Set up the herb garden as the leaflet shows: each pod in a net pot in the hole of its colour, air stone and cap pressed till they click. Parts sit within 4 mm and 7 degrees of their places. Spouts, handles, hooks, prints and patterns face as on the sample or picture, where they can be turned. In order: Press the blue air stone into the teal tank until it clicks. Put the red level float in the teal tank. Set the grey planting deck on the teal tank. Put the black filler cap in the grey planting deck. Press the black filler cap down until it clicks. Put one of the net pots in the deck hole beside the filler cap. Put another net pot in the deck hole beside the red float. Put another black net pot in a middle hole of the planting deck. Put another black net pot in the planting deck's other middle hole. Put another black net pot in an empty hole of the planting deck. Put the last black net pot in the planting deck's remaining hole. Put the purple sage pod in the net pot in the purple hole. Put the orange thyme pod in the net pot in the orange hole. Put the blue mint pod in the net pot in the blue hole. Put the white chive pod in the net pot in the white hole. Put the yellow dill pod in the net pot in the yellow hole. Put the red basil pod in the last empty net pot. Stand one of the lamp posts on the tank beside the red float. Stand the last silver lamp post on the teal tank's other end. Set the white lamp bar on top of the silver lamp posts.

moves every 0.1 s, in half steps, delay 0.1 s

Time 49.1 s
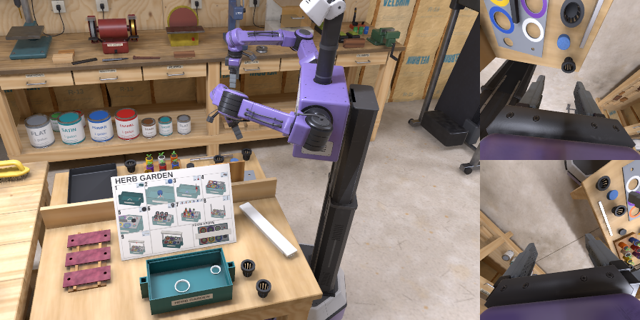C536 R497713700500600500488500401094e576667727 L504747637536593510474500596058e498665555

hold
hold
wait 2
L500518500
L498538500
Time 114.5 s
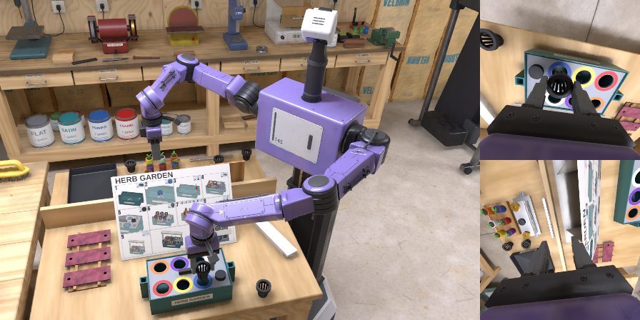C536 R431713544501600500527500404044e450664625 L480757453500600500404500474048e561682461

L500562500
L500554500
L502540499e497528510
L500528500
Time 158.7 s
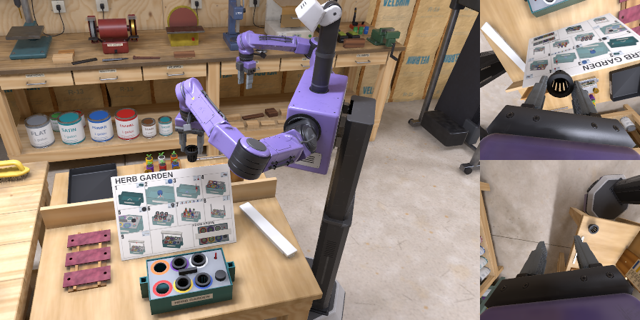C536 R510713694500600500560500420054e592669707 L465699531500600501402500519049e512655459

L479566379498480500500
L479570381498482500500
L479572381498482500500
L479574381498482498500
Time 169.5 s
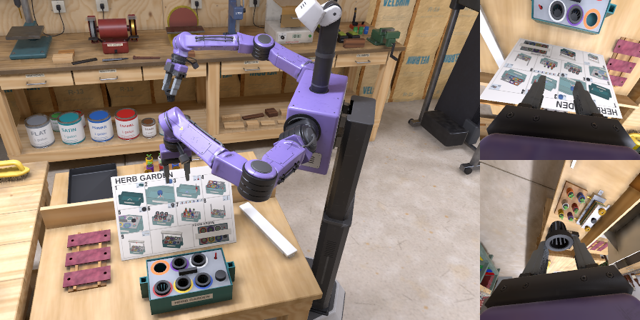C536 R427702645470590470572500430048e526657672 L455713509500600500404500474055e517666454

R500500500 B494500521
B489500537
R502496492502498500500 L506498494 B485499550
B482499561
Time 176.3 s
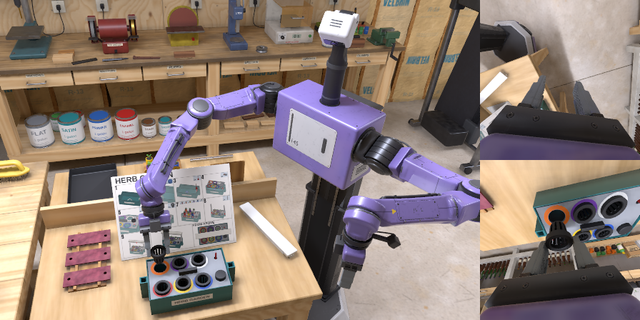C536 R445751463511591459596500526048e469678560 L576713417500600500475500403055e656666443

R500518500
R499538498
R501558497
R499564498500498500500
R500562500
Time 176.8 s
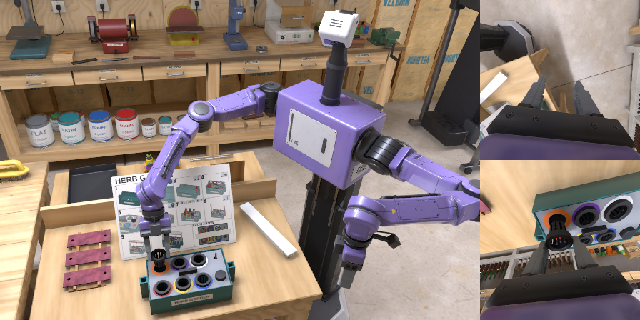C536 R444757462511591459596500526048e470682558 L576713417500600500475500403055e656666443

R501554502
R501540502
R500530500
hold
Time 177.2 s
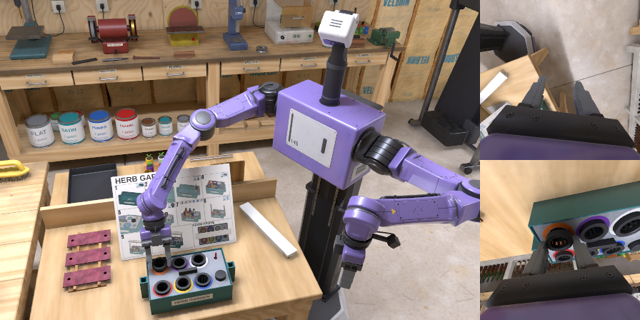C536 R445766462512591459596500527048e472688556 L576713417500600500475500403055e656666443

R500508500
hold
hold
R500504500500500500506
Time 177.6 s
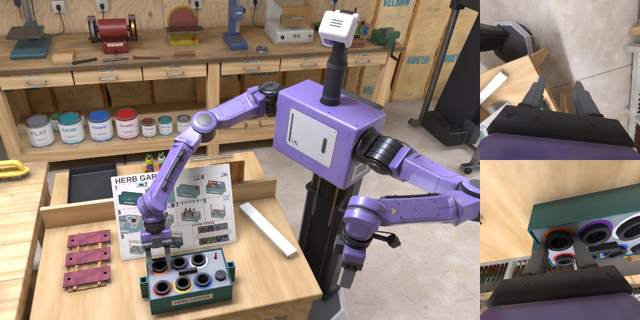C536 R444769462512590459596500527048e473689555 L576713417500600500475500403055e656666443

hold
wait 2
R500490500
R500464500
R499434510
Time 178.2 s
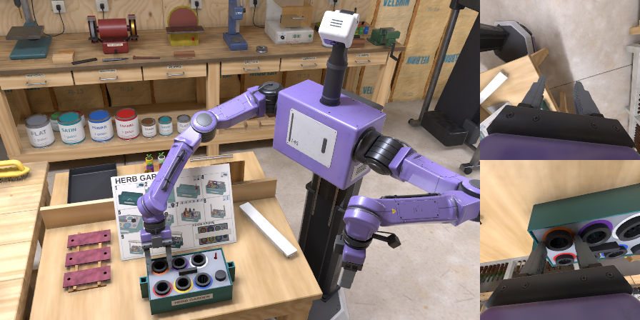C536 R444769462511590459596500527054e472689555 L576713417500600500475500403055e656666443

R493410529503496501500e468444547
R488402557505492502500
R480404581507488501500
R476410597508484502494
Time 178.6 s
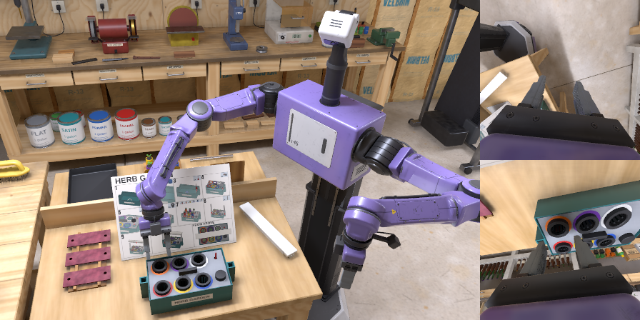C536 R443755466512591460596500529054e467679562 L576713417500600500475500403055e656666443

R475414605510482501500
R475414605510482501500
R476414606510484501500
R474414607509484504500e493464588
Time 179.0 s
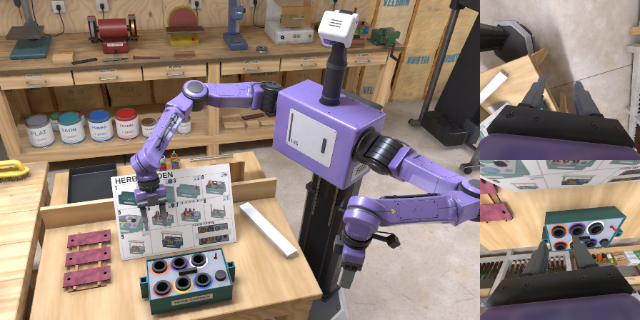C536 R439739484513593466592501538048e462669579 L576713417500600500475500403055e656666443

R474412607509482504500e498470585
R474412607509482504500
R474414607511482503500
R472418608511482503500
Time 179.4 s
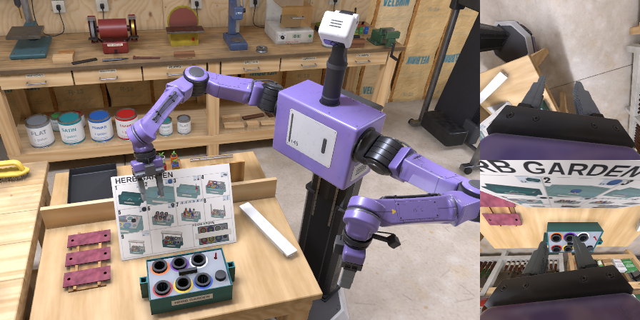C536 R435726501514595471589501546048e462662594 L576713417500600500475500403055e656666443

R471424614511482503500
R469440619509482504500
R467458627510480506500
R465486633510480506500e514522576
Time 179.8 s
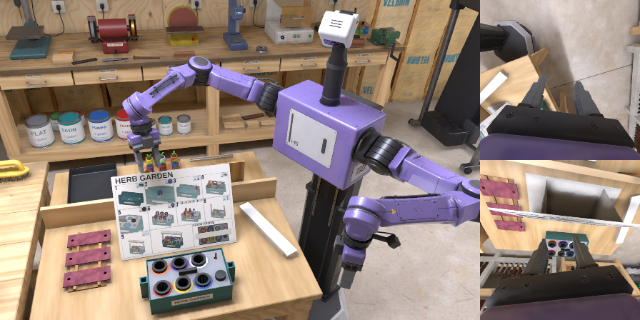C536 R429710523513597479583501556048e464659607 L576713417500600500475500403055e656666443

R465512633510480506500
R468538629510480506500
R468560622510480506500
R469574615510482506500
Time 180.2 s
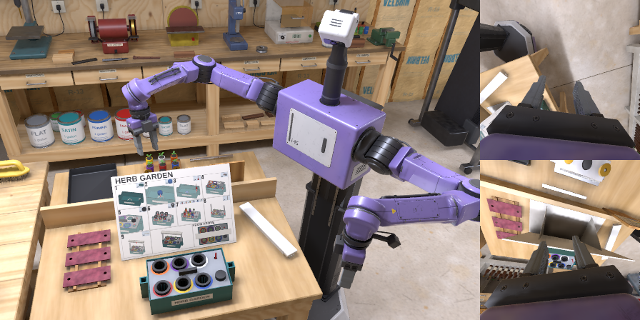C536 R423711546512598485575501566048e467663621 L576713417500600500475500403055e656666443

R472582611508484507500
R472584608508484507500
R473584606507484508500
R473584606507484508500
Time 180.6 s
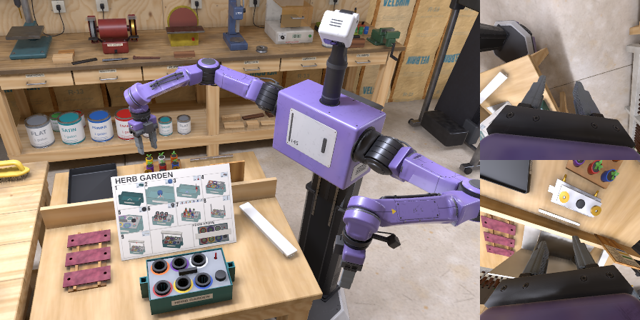C536 R418724566509599491568500574048e471670631 L576713417500600500475500403055e656666443

R473584606507484508500
R471584607507484508500
R473584606507484508500
R472586604507484508500
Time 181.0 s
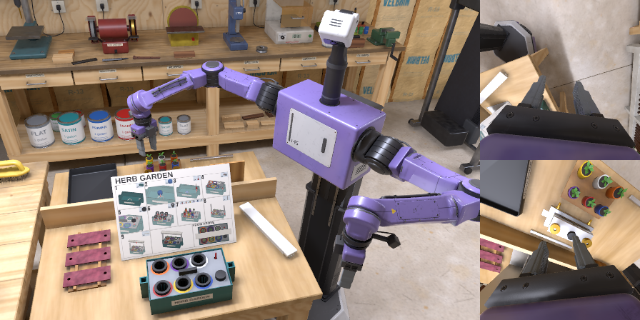C536 R413740585505600496560500580048e476676639 L576713417500600500475500403055e656666443

R474586598507484508500
R478580580504488507500
R487568551503492505500
R493548524
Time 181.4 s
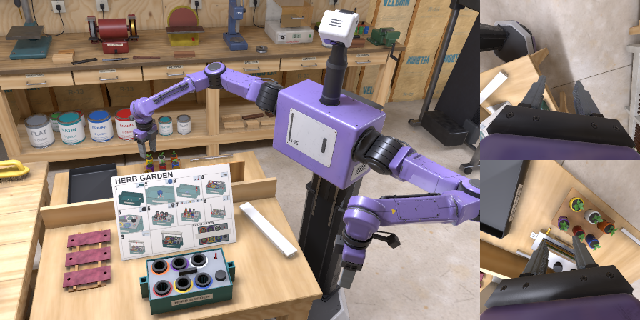C536 R408755602501600499552500585048e479679642 L576713417500600500475500403055e656666443

R498528508501498502500
hold
hold
hold
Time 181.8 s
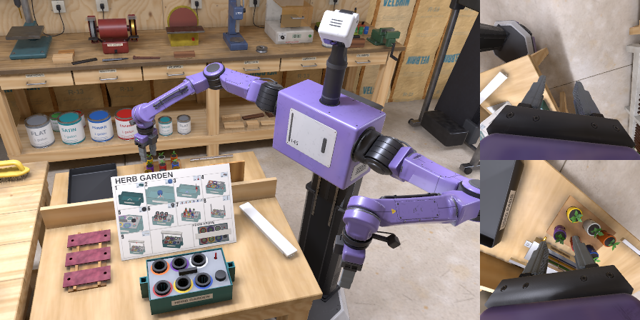C536 R407762605500600500550500586048e478679641 L576713417500600500475500403055e656666443

hold
R499500498
hold
hold
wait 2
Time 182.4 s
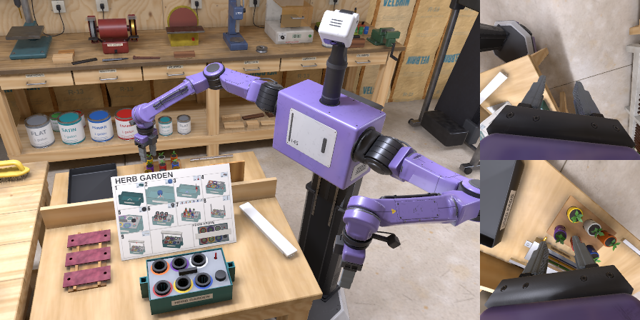C536 R407762605500600500550500586048e478679641 L576713417500600500475500403055e656666443

hold
R502500499
hold
hold
hold
R499500498e499500498
Re500500500
R500500500e500500500
Re500500500
Re500500500
Re500500500
Re500502500
Re500500500
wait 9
R501500497
hold
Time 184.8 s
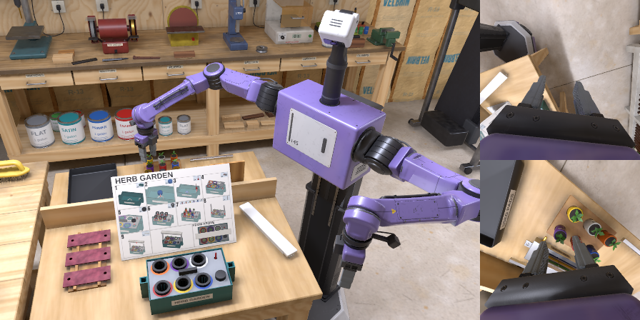C536 R407762605500600500550500586048e478679641 L576713417500600500475500403055e656666443

Re499498498
R500502500e499498498
Re499500498
Re500500500
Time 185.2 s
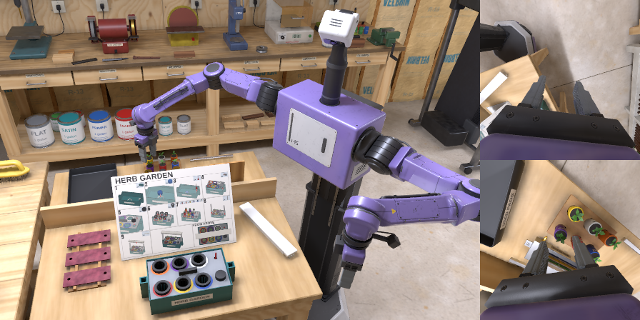C536 R408762605500600500550500586048e478679641 L576713417500600500475500403055e656666443

Re501500502
Re501500502
Re500500500
Re500500500
Re500500500
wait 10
Re500498500
R502500499e500500500
Re500500500
Re499500498
Re500500500
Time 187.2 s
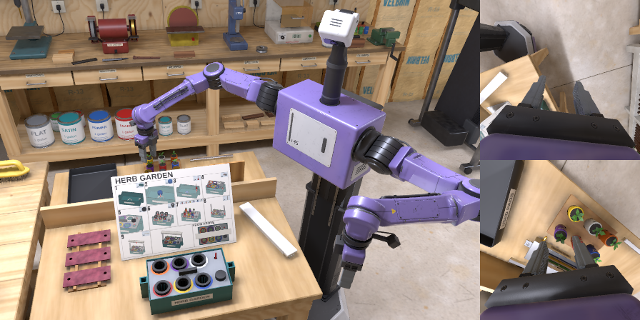C536 R408762605500600500550500586048e478679641 L576713417500600500475500403055e656666443

Re499500498
Re500500500
Re500500500
Re500500500
Re500500500
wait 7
R499500498
hold
Re499498498
Re500498500
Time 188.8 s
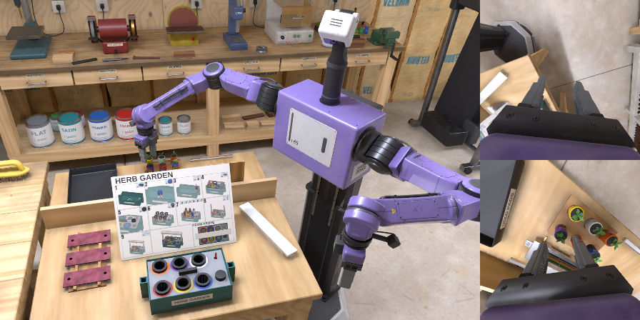C536 R408762604500600500550500586048e478679641 L576713417500600500475500403055e656666443

Re500500500
R502500499499498498500e500500500
Re500500500
R500500500e500498500
Re500498500
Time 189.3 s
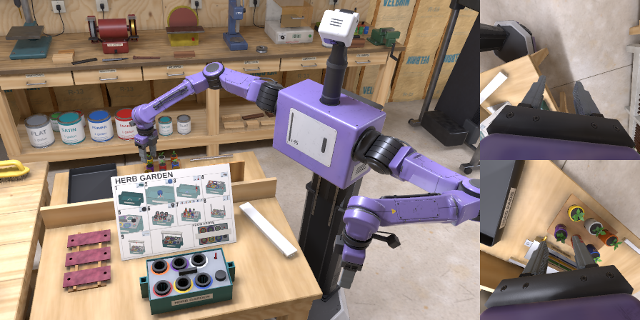C536 R408762604501600500550500587048e478678641 L576713417500600500475500403055e656666443

Re501500502
Re501500502
Re501500502
hold
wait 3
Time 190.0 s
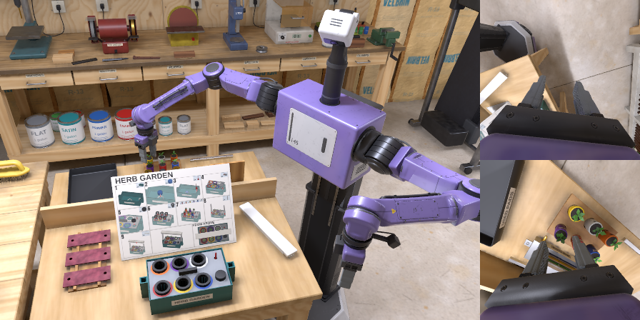C536 R408762604501600500550500587048e478678641 L576713417500600500475500403055e656666443

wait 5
R502500499e501500502
Re499500503
Re500498500
Re499498498
Re500498500
Re500500500
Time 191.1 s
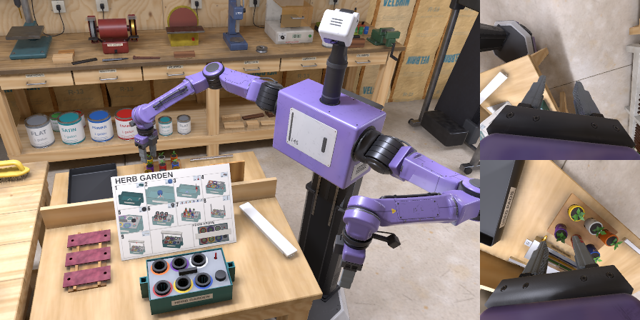C536 R408762604501600500550500587048e478678641 L576713417500600500475500403055e656666443

Re503500501
R500500500e500500500
Re500500500
Re500500500
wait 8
Re500494500
hold
R499502498e500498500
R501502497e500502500
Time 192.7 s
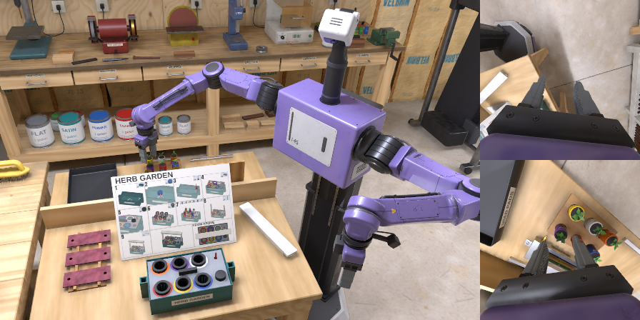C536 R408762604501600500550500587048e477678640 L576713417500600500475500403055e656665443

Re501502502
Re501500502
Re501500502
Re501500502
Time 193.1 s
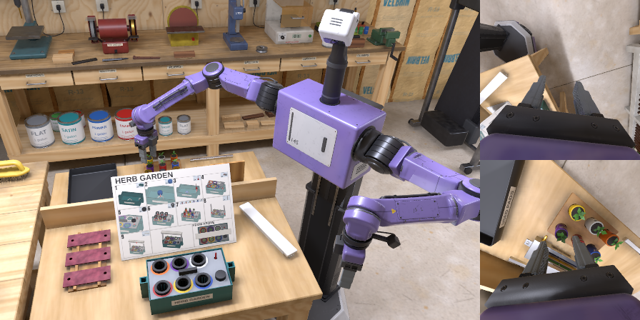C536 R408763604501600500550500587048e477678640 L576713417500600500475500403055e656665443

Re501500502
Re499500503
Re501496502
hold
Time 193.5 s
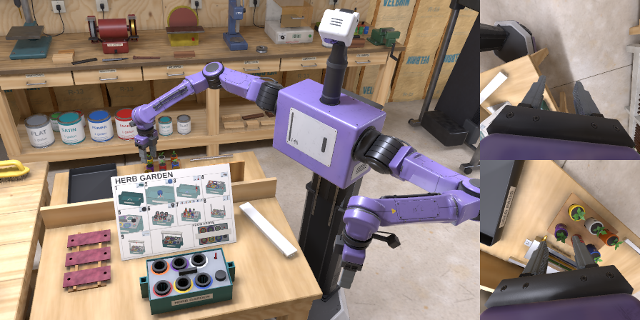C536 R408763604501600500550500587048e477678640 L576713417500600500475500403055e656666443

hold
hold
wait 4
Re497496499
Re497494499
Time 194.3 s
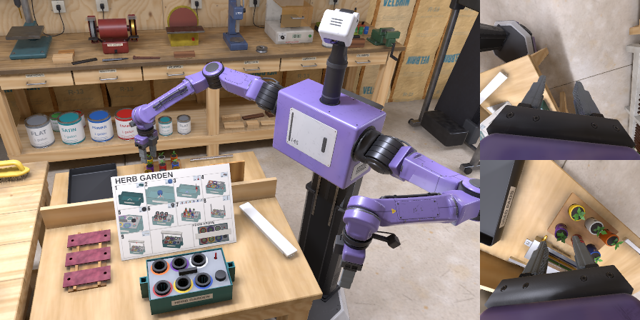C536 R408763604501600500550500587048e477678640 L576713417500600500475500403055e656666443

Re497494499
Re498498501
Re498498501
Re499500503
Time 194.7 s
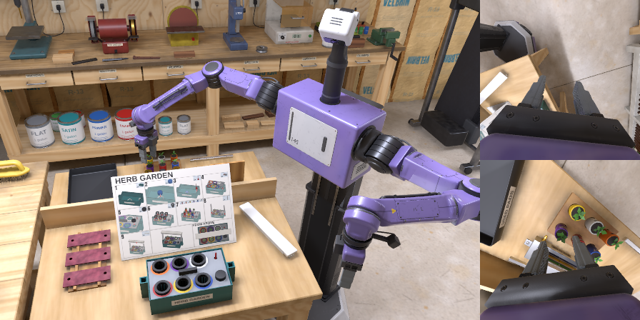C536 R408763604501600500550500587048e477677640 L576713417500600500475500403055e656665443

Re498498501
Re498498501
Re498498501
Re498498501
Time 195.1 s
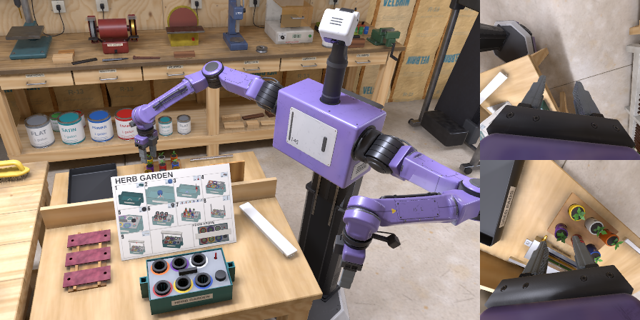C536 R408763604501600500550500587048e477677640 L576713417500600500475500403055e656665443

hold
hold
hold
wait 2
Re497492499
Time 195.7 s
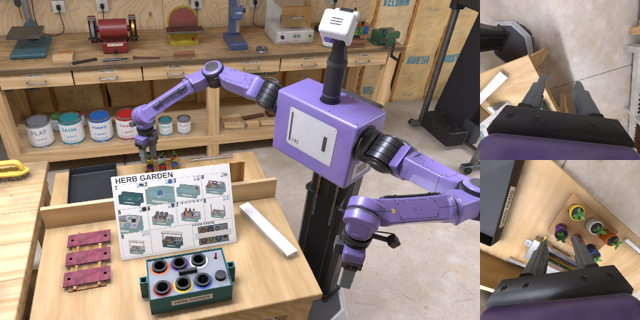C536 R408763604501600500550500587048e477677640 L576713417500600500475500403055e656665443

hold
hold
hold
hold
hold
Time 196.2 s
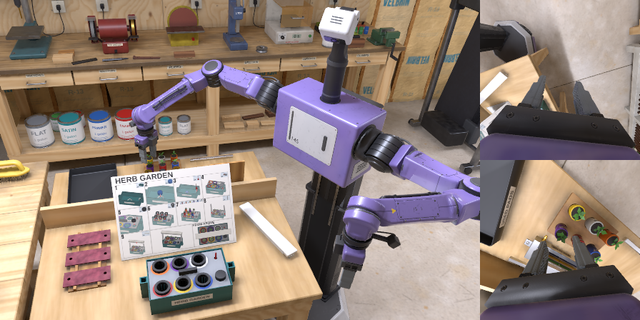C536 R408763604501600500550500587048e477676639 L576713417500600500475500403055e656665443

R499518503
R499538507501502502500
R500556509
R498560505
R499554503
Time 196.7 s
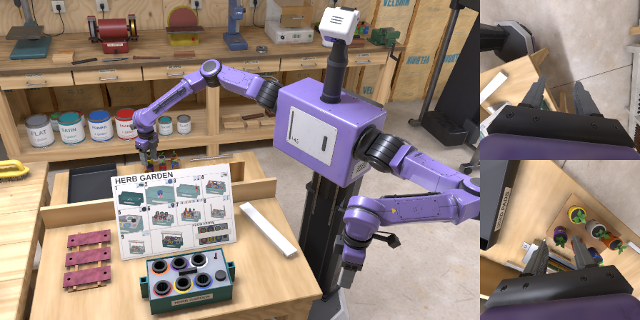C536 R408767605500600500550500587048e475674637 L576713417500600500475500403055e656665443

R500542500
R500524500
R500510500
hold
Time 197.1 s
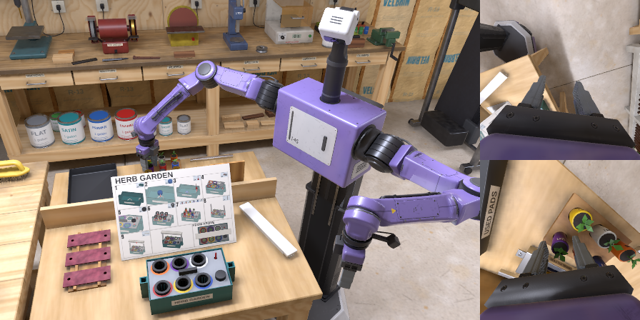C536 R408776605500600500550500586048e471673632 L576713417500600500475500403055e656665443

hold
R500500500500500500480
hold
hold
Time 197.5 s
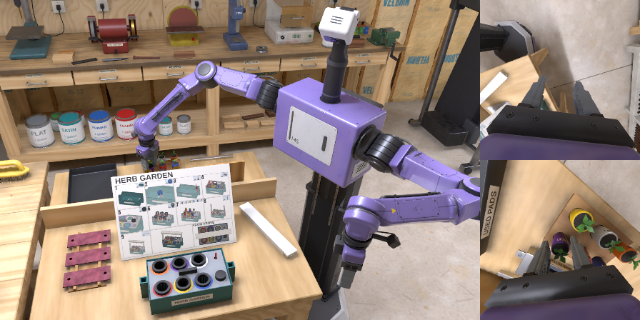C536 R408777605500600500550500586030e471673632 L576713417500600500475500403055e656665443

hold
R500496500
R500474500
R500448500
R500420500
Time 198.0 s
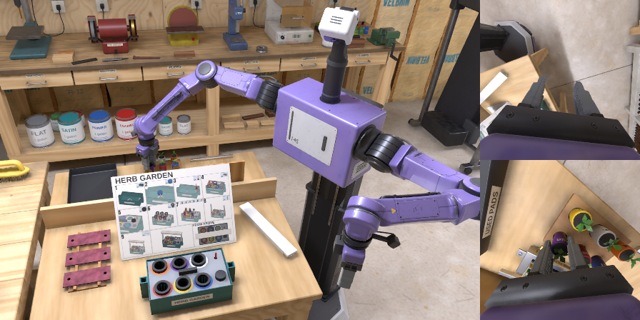C536 R408775605500600500550500586030e472673632 L576713417500600500475500403055e656665443

R504402498500502500500
R506392490500506500500
R510392476500516500500
R518400449500534500500
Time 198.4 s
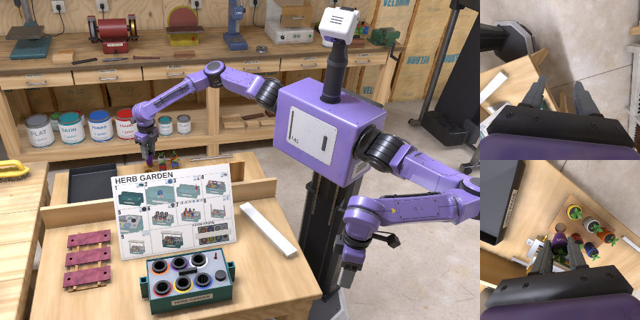C536 R408757604500600500552501585030e478677642 L576713417500600500475500403055e656665443

R527408424500552500500
R535412406502564499500
R539414399501568497500
R539416399499568498500
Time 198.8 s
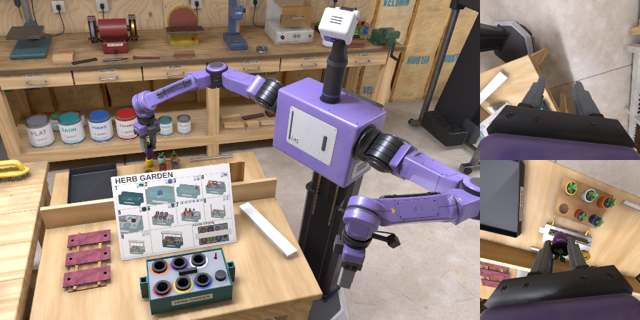C536 R413740591499600500576501565030e480678643 L576713417500600500475500403055e656665443

R539416399499568498500
R540418401499568498500
R539416399499568498500
R539416399499568498500
